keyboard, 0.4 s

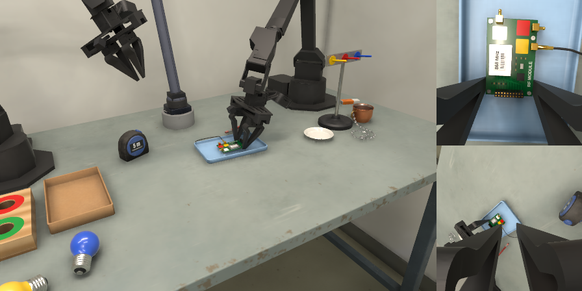R -175 166 683, 45 89 -2, -86 44 25, 14. L 49 376 768, -20 98 -7, -40 -1 92, 44. Camera 394, -2 45 89, 100 4 0

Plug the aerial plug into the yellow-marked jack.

L> w1 z15
